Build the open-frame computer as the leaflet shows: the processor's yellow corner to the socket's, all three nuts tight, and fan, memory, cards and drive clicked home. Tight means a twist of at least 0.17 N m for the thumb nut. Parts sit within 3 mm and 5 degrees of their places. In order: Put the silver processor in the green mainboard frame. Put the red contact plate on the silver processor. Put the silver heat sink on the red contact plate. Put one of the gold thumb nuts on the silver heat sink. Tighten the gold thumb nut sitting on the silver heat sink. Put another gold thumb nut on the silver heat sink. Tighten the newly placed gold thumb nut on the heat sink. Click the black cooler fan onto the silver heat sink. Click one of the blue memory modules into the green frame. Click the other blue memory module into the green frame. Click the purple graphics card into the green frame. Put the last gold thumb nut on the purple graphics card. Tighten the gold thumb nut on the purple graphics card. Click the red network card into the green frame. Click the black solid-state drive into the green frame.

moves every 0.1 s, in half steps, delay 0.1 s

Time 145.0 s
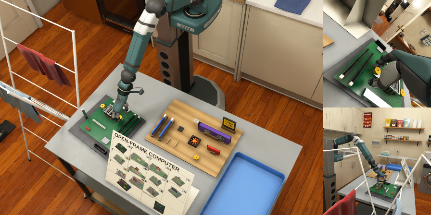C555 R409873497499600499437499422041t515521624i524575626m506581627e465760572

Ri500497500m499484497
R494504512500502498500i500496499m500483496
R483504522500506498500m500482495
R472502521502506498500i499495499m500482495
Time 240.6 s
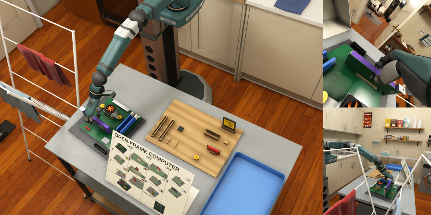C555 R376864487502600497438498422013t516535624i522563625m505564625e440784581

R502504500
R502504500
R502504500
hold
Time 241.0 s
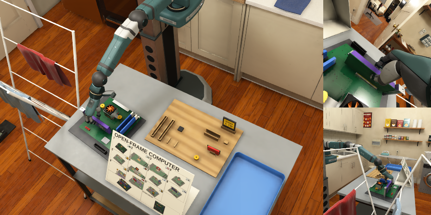C555 R376865487501600497438498422013t516535624i522563625m505564625e440784581

hold
R502516500t503530486i498478491m500490496
R502528500t503532485i498477491m500489496
R504538500
R504550500502500498500t504532484m500488495
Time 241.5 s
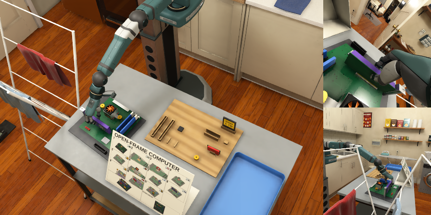C555 R376865487501600495438497422012t516535624i523562625m505563625e440785581

R504550500
R504546500
R504536500
R504524500
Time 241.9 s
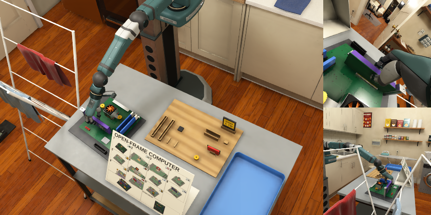C555 R376866487501600495438497422012t516535623i523562625m504563624e440786581

R504512500
R504504500
R504502500
hold
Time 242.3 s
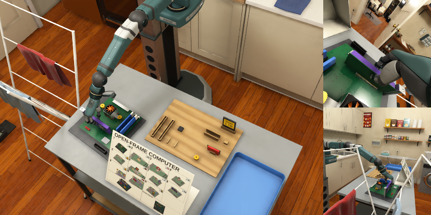C555 R376865487502600496438498422012t516535623i523562625m504563625e440784581

hold
R502496500
R500490500500500500500
R500488500
hold
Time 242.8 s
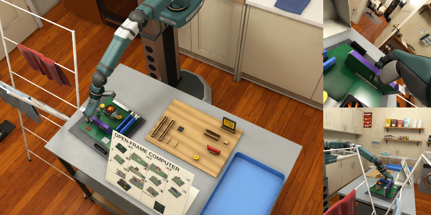C555 R376865487502600497438499422012t516535623i523562625m504563625e440784581

hold
R502494498
R502500500t502525489i497483493m500491496
R502500500t501509497i499494498m500497499
Rt500499500i501501500m500501500
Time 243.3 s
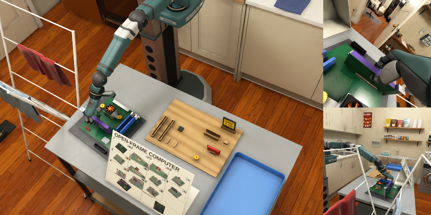C555 R376865487502600496438498422013t515534624i521562625m504563625e440784581

Rt500497500i502503500m500503500
Rt500496500i501505500m500505500
Rt500489500i499510500m500510500
Ri498507500m500506500
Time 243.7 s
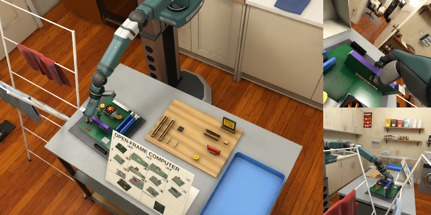C555 R376865487502600496438498422022t515530624i523567625m504567625e440784581

Ri498503500
R500498500t500498500
R500480500
R504462498
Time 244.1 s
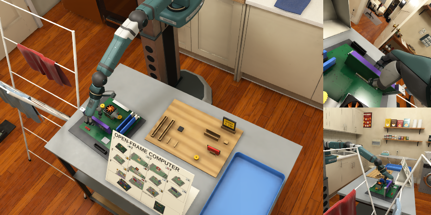C555 R376865487502600497438498422035t515522624i521572625m504572625e440784581

R522456489500496500500
R544468481500492500500
R567478468500488500500
R585484460500486500500
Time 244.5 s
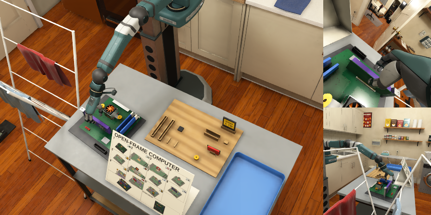C555 R382857484501600496440498420035t515522624i521572625m504572625e443776580

R597486457502484500500
R601488459502482502500
R603492463502482502500
R603496465502482500500
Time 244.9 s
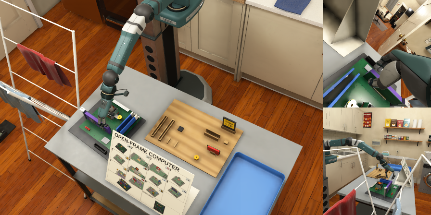C555 R401855476501600497450498413035t515522624i521572625m504572625e452771577

R603506467502484500500
R603516469500484500500
R603526475500484500500
R601534477502482502500
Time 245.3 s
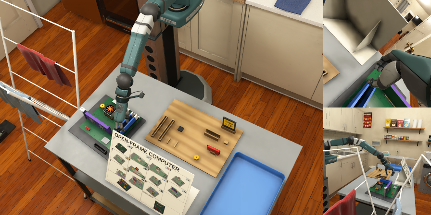C555 R422856470501600498461499408035t515522624i521572625m504572625e460769573

R600540481502482502500
R600544483500484500500
R596542488500486500500
R592540490500486500500
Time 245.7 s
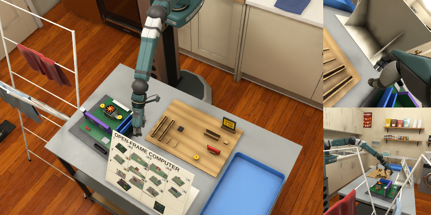C555 R442865466500600499472499404035t515522624i521572625m504572625e468771570

R578534492500488500500
R562528494500490500500
R534514497500494500500
R514504500
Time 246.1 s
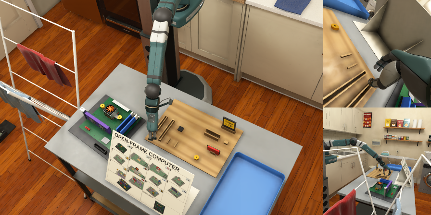C555 R456871465500600500480499402035t515522624i521572625m504572625e473774568

hold
hold
hold
Rt500496501i500505501m500502501
Rt499486502i501516502m500510502
